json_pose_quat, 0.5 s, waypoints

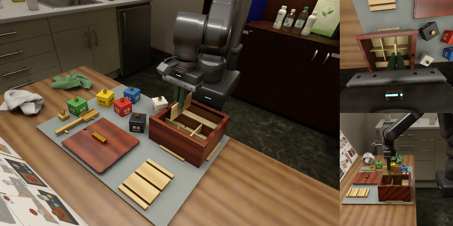R 494 58 173, 0 0 -100, -9 -100 0, 4. Base. Camera 974 274 539, -70 -36 -61, -51 86 8
{"arm": {"position": [0.494, 0.058, 0.173], "rotation": [0.000, 0.999, -0.045, 0.001], "gripper": 0.004}, "base": [0.000, 0.000, 0.000]}

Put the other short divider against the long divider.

{"arm": {"position": [0.496, 0.058, 0.122], "rotation": [0.001, 0.999, -0.049, -0.001], "gripper": 0.000}}
